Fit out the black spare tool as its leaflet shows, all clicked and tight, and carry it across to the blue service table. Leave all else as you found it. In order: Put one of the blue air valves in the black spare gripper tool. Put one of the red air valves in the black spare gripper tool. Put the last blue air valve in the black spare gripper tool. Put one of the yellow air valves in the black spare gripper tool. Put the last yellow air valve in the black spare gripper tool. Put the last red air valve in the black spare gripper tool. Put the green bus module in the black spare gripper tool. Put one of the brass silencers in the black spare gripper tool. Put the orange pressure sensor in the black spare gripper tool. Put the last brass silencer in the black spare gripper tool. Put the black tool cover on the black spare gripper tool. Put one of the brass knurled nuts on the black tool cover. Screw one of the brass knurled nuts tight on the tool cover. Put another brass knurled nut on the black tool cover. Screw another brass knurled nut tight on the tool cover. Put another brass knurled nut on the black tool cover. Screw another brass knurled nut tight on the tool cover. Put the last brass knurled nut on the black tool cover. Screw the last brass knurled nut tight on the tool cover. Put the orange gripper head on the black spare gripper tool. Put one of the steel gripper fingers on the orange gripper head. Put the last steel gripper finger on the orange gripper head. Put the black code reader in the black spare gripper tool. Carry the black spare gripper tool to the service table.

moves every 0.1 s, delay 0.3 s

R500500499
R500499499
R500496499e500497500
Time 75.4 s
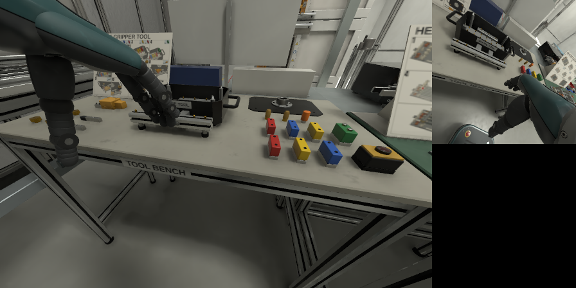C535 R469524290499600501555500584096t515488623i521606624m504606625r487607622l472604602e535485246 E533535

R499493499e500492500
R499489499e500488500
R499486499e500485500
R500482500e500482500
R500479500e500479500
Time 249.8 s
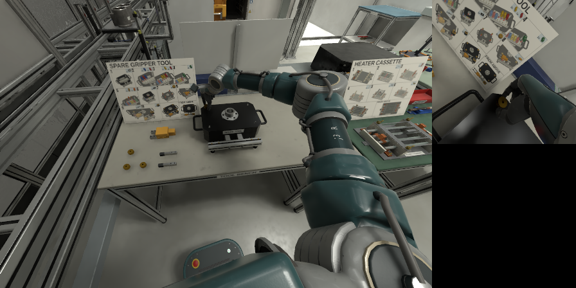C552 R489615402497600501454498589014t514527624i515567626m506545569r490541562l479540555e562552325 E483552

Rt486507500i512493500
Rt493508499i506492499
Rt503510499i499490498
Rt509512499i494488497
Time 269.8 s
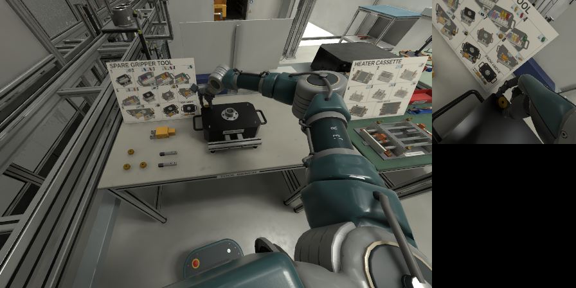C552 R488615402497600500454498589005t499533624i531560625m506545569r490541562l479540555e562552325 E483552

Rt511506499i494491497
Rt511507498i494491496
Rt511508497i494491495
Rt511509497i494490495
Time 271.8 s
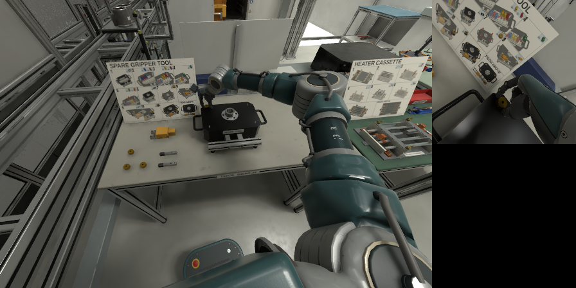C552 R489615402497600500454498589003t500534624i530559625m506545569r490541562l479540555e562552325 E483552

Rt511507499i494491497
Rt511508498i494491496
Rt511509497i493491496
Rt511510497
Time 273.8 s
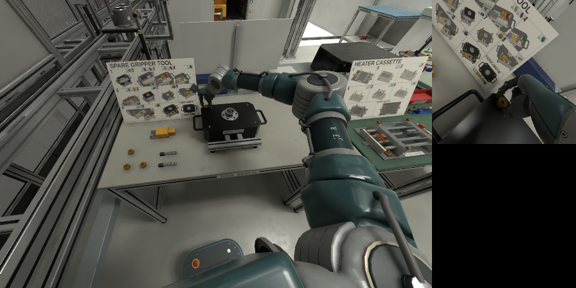C552 R489615402497600500454498589001t501535624i530558625m506545569r490541562l479540555e562552325 E483552

Rt510508498i494491496
Rt511508497
Rt512509497i494490496
Rt511510497i494489496
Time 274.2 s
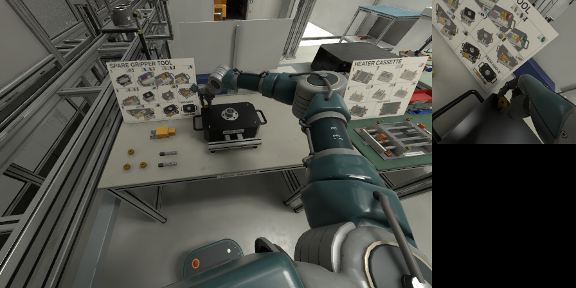C552 R489615402497600501454498589004t504533625i527560626m506545569r490541562l479540555e562552325 E483552

Rt510511497i494489496
Rt509512496
Rt504499500i497500500
Rt502497500i499503500
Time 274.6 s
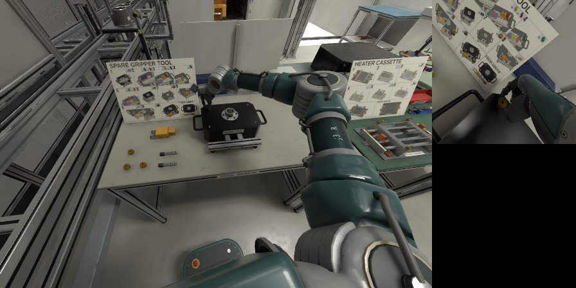C552 R489615402497600501454498589010t510529625i519563626m506545569r490541562l479540555e562552325 E483552

Rt500495500i499504500
Rt498497499i502503499
Rt492499500i508500500
Rt487504500i513497500
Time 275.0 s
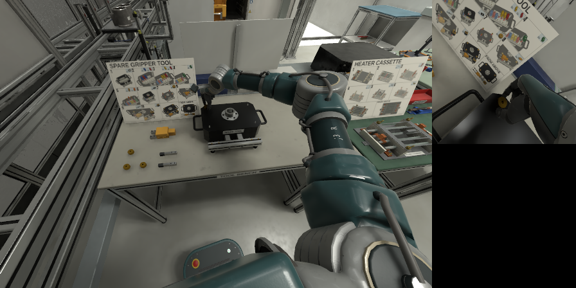C552 R489615402497600501454498589014t515527625i515566626m506545569r490541562l479540555e562552325 E483552

Rt486507500i513493500
Rt492509500i508492500
Rt501510500i500491499
Rt508512499i494488497
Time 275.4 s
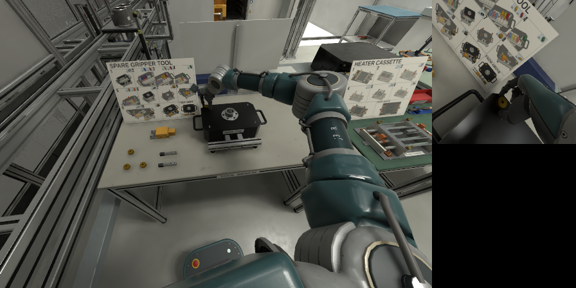C552 R489615402497600500454498589014t504526625i526566626m506545569r490541562l479540555e562552325 E483552

Rt510512498i493488496
Rt510507499i494491497
Rt511506499i494491497
Rt511507499
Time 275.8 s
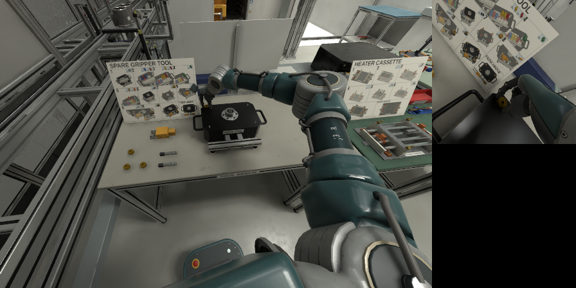C552 R489615402497600500454498589001t501535624i529558625m506545569r490541562l479540555e562552325 E483552

Rt511508498i494491496
Rt512509497i494490495
Rt512510497i493490496
Rt511511496i494489496
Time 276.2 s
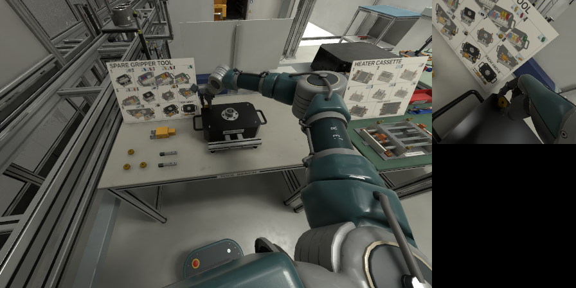C552 R489615402497600501454498589005t504532625i526560626m506545569r490541562l479540555e562552325 E483552

Ri496488496
Rt507513496
Rt502498500i498501500
Rt501495500i499505500
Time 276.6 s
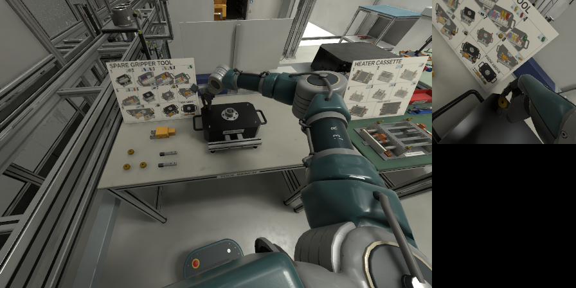C552 R489615402497600501454498589010t512529625i518564626m506545569r490541562l479540555e562552325 E483552

Rt499496500i500504500
Rt494498500i505502500
Rt488502500i511498500
Rt486506500i514494500
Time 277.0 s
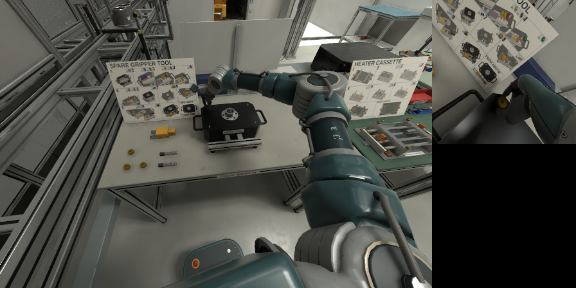C552 R489615402497600501454498589015t515526624i515567626m506545569r490541562l479540555e562552325 E483552

Rt489508499i510492499
Rt497509500i503492499
Rt505511499i496490498
Rt510512499i493488497
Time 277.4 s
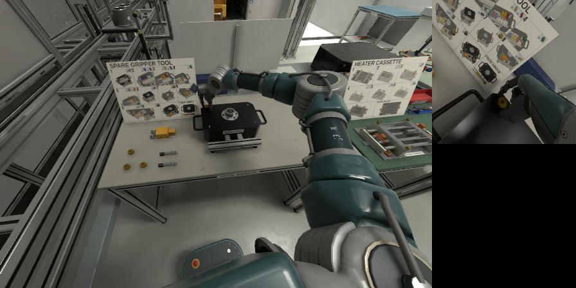C552 R489615402497600501454498589011t501528625i529564626m506545569r490541562l479540555e562552325 E483552

Rt511507499i494490497
Ri495491497
Rt511506499i495491496
Rt511507498i494491496
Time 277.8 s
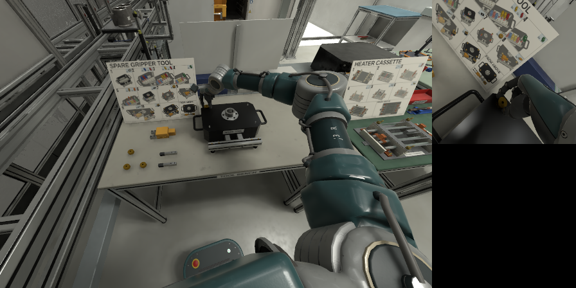C552 R489615402497600501454498589001t501536624i528559626m506545569r490541562l479540555e562552325 E483552

Rt512508498i493490496
Rt512509497i493490496
Rt512510497
Rt511512496i496488496
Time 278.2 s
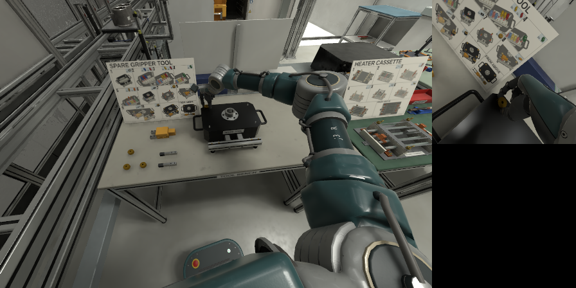C552 R489615402497600501454498589006t504532624i525562626m506545569r490541562l479540555e562552325 E483552

hold
Rt503499500i497500500
Rt501496500i499503500
Rt500495500i499504500
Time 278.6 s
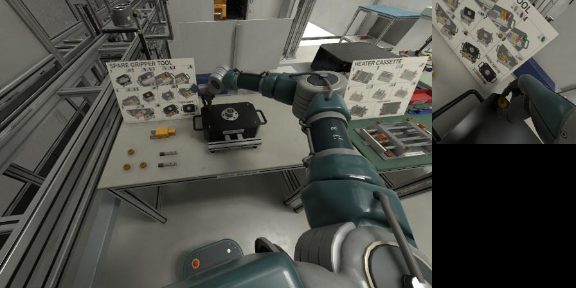C552 R489615402497600501454498589010t513529624i517564626m506545569r490541562l479540555e562552325 E483552

Rt497497500i503503500
Rt491500500i509500500
Rt486505500i513495500
Rt487508500i513493500
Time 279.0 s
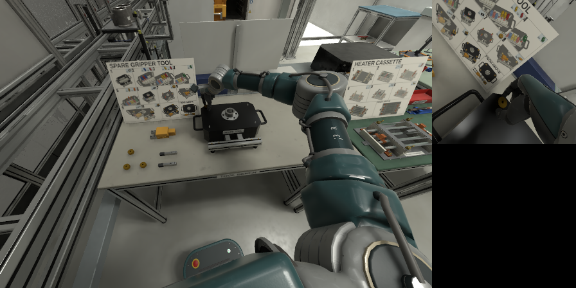C552 R489615402497600501454498589016t514525624i515568626m506545569r490541562l479540555e562552325 E483552

Rt493508499i506492499
Rt502510499i499491498
Rt509512499i494488497
Rt510511499i493488497
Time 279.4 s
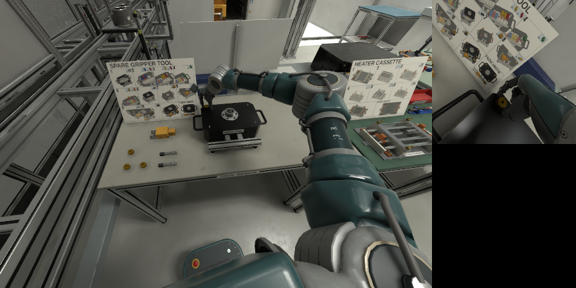C552 R489615402497600500454498589009t499530625i530563626m506545569r490541562l479540555e562552325 E483552

Rt511507500i494491497
Rt511507499
Rt512507499i495491496
Rt512508498i494491496
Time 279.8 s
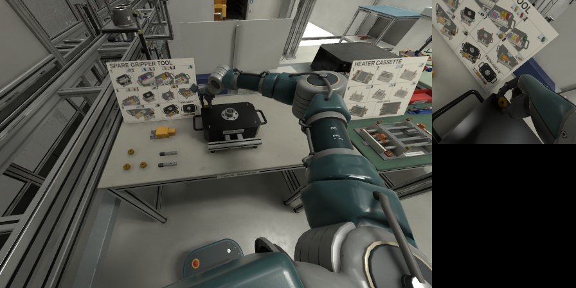C552 R489615402497600501454498589002t501535624i528559626m506545569r490541562l479540555e562552325 E483552

R499500498t512508497i493490495
Rt513509497i493489496
Rt512510497i494488496
Rt511512496i496488496
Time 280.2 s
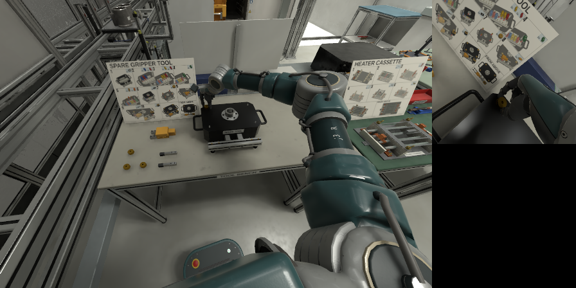C552 R489615402497600501454498589006t505532624i525562626m506545569r490541562l479540555e562552325 E483552

hold
Rt507496500i499503500
Rt506494501i499505500
Rt504495501i501505500
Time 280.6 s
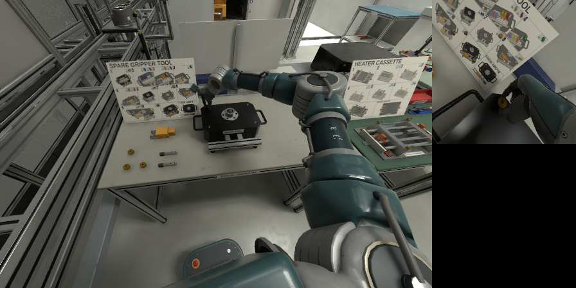C552 R489615402497600501454498589009t509530624i516563626m506545569r490541562l479540555e562552325 E483552

Rt494498500i506502500
Rt488503500i512497500
Rt486507500i514493500
Rt490508500i509492500
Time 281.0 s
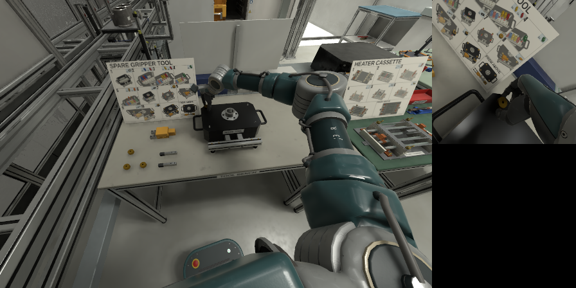C552 R488615402497600501454498589017t514525625i516568626m506545569r490541562l479540555e562553325 E483552

Rt499509500i502492499
Rt507511499i495489497
Rt510513498i493488496
Rt511507499i494491497
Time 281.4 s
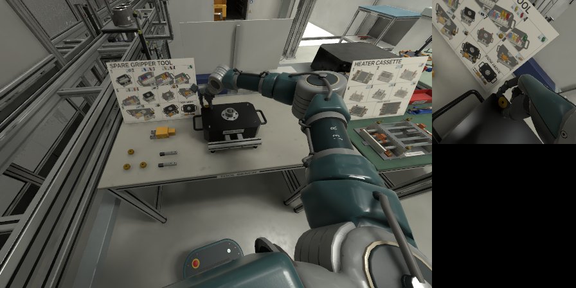C552 R489615402497600500454498589007t499531625i531561626m506545569r490541562l479540555e562552325 E483552

hold
Rt511507499i494491497
Rt512507498i494491496
Rt513508498i493491496
Rt514509497i494490496
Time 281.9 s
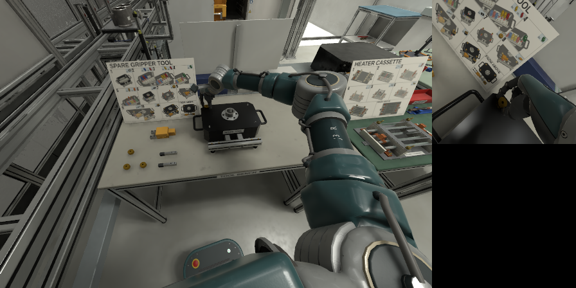C552 R488615402497600501454498589002t502534624i528559625m506545569r490541562l479540555e562553325 E483552

Rt513510497i494489496
Rt513511497
Rt512512497i497489496
R501499498500501500500t507498500i497502500
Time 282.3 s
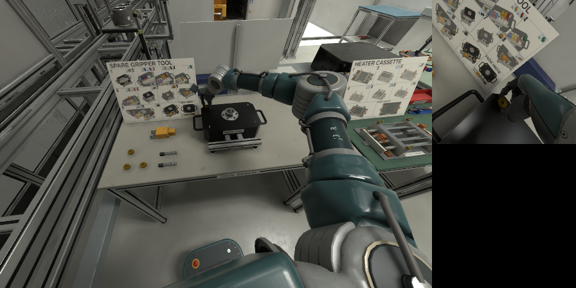C552 R488615402497600501454498589007t505531624i522562626m506545569r490541562l479540555e562553325 E483552

Rt507495500i498505500
Rt505495500i500504500
Rt497497500i504502500
Rt490501500i510499500
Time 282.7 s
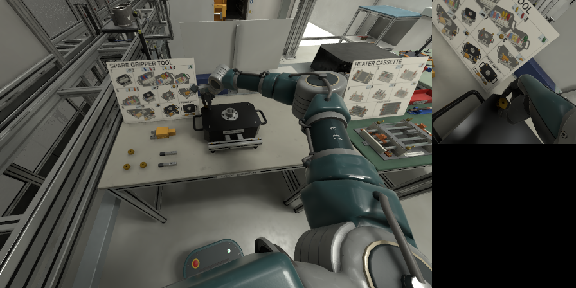C552 R489615402497600501454498589011t509529624i516564626m506545569r490541562l479540555e563553325 E483552

Rt486505500i514495500
Rt488508500i512493500
Rt495509500i504492499
Rt504511500i497490498
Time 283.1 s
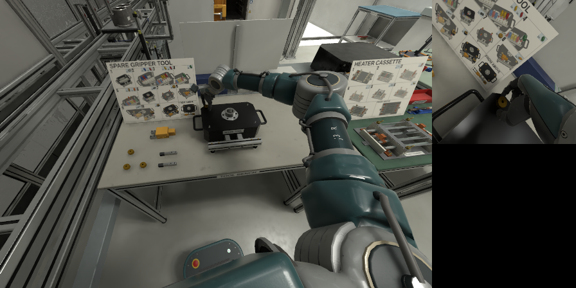C552 R489615402497600500455498589017t510525624i520568626m506545569r490541562l479540555e562552325 E483552

Rt509512499i493487497
Rt511507499i494490497
hold
Rt510506499i494491496
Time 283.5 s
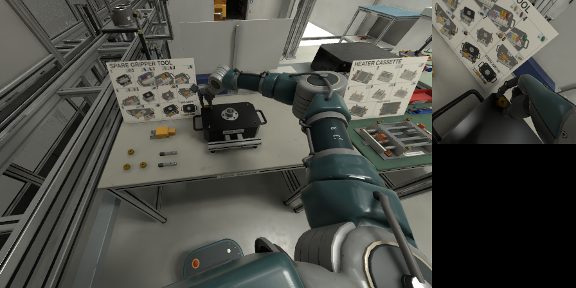C552 R489615402497600500455498589002t500535624i530559625m506545569r490541562l479540555e562552325 E483552

R499500498t511507499i494491496
Rt511507498i493491496
Rt513508497i494490496
Rt514509497i494490496
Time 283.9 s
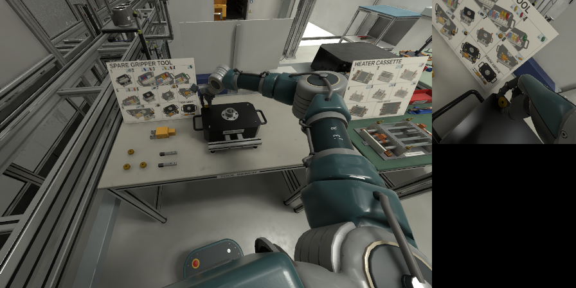C552 R489615402497600500454498589003t503534624i528559626m506545569r490541562l479540555e562552325 E483552

Rt514510497i495489496
Ri496489496
Rt510511497
Rt509506499i498494498
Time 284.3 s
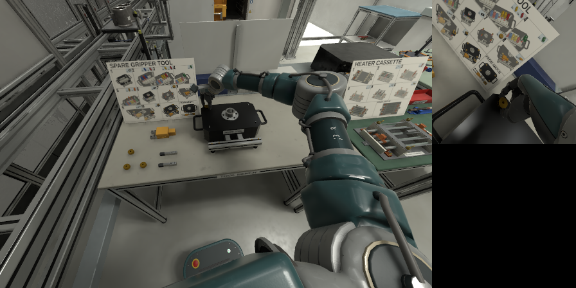C552 R488615402497600500454498589007t504531623i521562626m506545569r490541562l479540555e562553325 E483552

Rt507497500i498502499
Rt507494501i499505500
R499499498
hold
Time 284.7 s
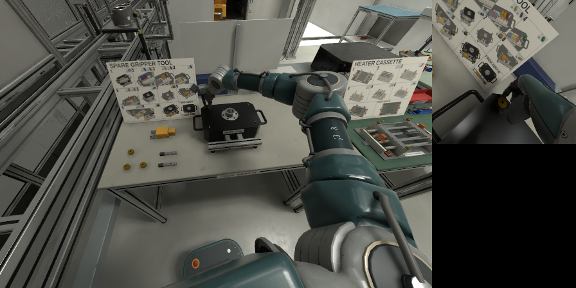C552 R489615402497600501454498589009t508530623i516564625m506545569r490541562l479540555e562553325 E483552

hold
Rt500499500
Rt500501500
Rt500501500i500501500m500500502r500500502l500500501
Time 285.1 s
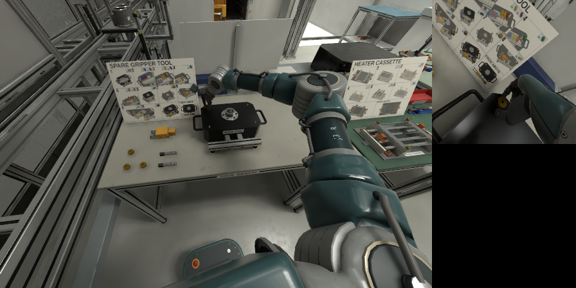C552 R489615402497600500455498589017t515524624i515568625m506545569r490541562l479540555e562553325 E483552

Rt500501500r500498503l500500503
Rt500501500i500499500m500499505r500499504l500499504
Rt500505500i500495500
R499499498500502500500r500500501
Rt500505500i500495500
R499499498500502500500t500502499i500497499
Rt502518494i503481493m500500498r500500498l501500499
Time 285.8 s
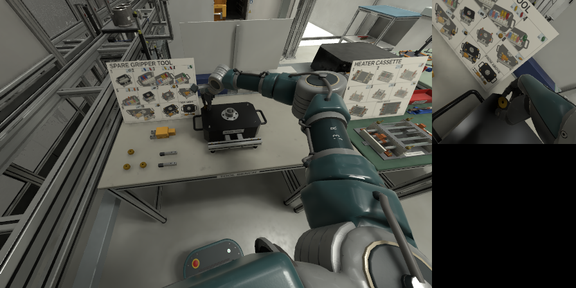C552 R489615402497600500455498589014t515526624i515568626m506543574r490540566l478539559e562553325 E483552

R499499499500501500500t504533486i506468485m500500497r500500497l501500497
R499499499500502500500t505540481i507462480m500500497r500500497
R499498498500504500500t505539481m500500497r500500497l501500497
R499498498500505500500m500500497r500500497
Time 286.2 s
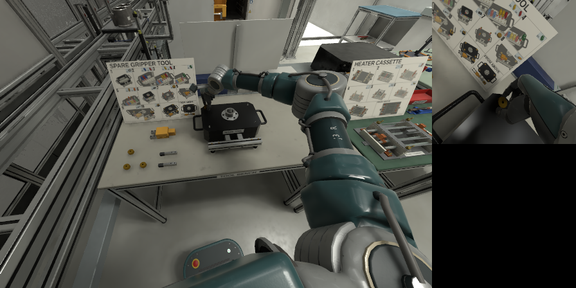C552 R488615402497600500457498590010t515529624i516564625m506543574r490540566l479539559e562552325 E483552

R499498499500505500500m500500497r500500497l500500498
R499498499500505500500m500500497r500500497l500500498
R499498499500505500500
R500498499500505500500t508539481m500500497r500501497l500501498
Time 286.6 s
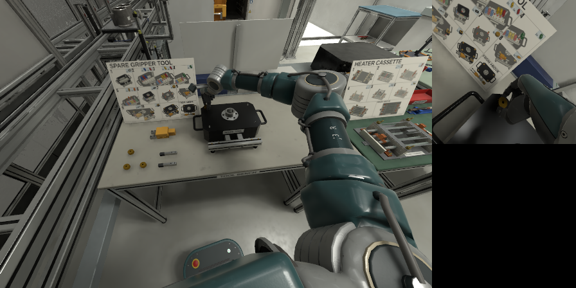C552 R488615402497600500461499592009t514530624i516563625m507544570r490540562l479539556e561552325 E483552

R500498499501505500500
R500499499501505499500m500500497l500501498
R499498499500505499500
R499498499500505500500t510539481m500501498r500501499l500501499e495496501
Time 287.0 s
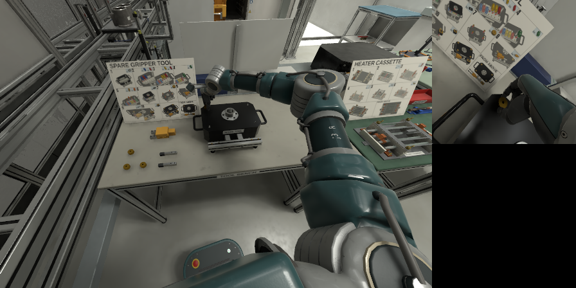C552 R488615402496600500467499595008t512530624i516563625m507544567r490540559l479540553e561552326 E483552

R500498499500506500500
R500498499500506500500
R499499499500505500500r499501499
R499499498500505500500
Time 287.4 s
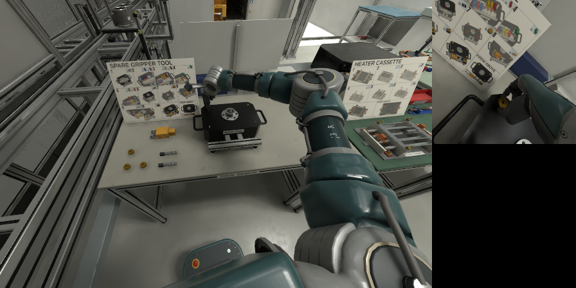C552 R488615402497600500474499597009t512530624i516563625m507544564r490541557l478541551e560551326 E483552

R499499498500505500500
R500498499500506500500
R500498499500505500500t511539480r500501500
R500498499500504499500
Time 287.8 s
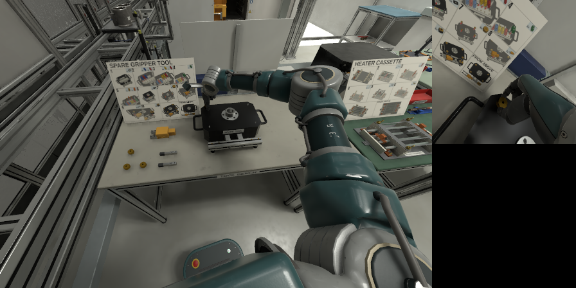C552 R488615402497600500481499598009t512530624i516563625m507545563r490542556l478542551e559550326 E483552

R500498498500503499500
R499498498500503500500
hold
R499498499500502500500t512539480
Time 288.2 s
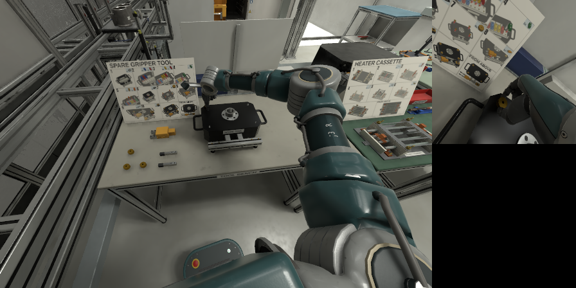C552 R488615402497600500487499599009t512530624i516563625m507545563r490543556l478542551e558550326 E483552

hold
R499498499500502500500
R499499498500502500500
R499499498501503500500
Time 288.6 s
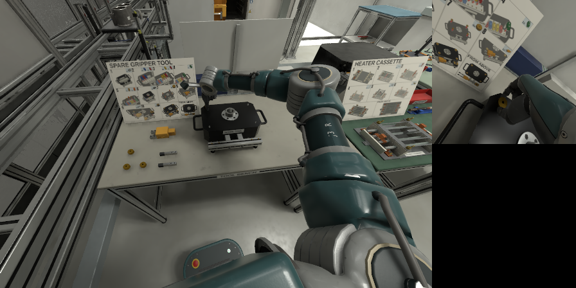C552 R488615402497600500490500600009t513530624i516563625m507545563r490543556l478542551e557550326 E483552

hold
R499498499500502500500
R499498499500502500500
R499498499500502500500
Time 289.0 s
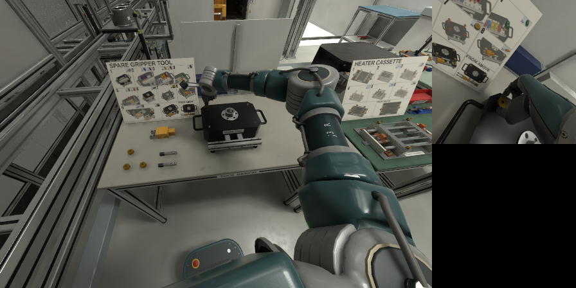C552 R488615402497600500492499600009t514530624i516563625m507545563r490543556l478542551e557550326 E483552

R499499499500502500500i506464481
R499498499500502500500
R499498499500502500500
R499498499500503500500
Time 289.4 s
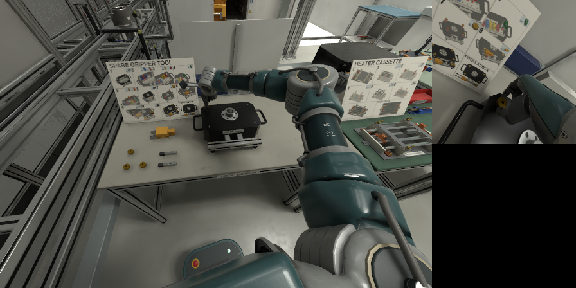C552 R488615402497600501495499600009t514530624i516563625m507545563r490543556l478542551e556550326 E483552

hold
R499498498500502499500
R499498498500502499500t512540480
R499499499500503500500
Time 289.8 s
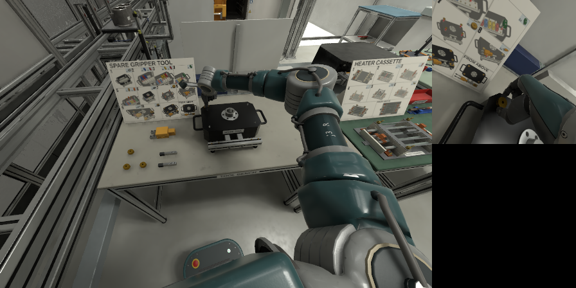C552 R488615402497600500497500600009t514530624i516563625m507545563r490543556l478542551e556550327 E483552

hold
R499498498500502500500
R499498499500502500500
R499498499500503500500
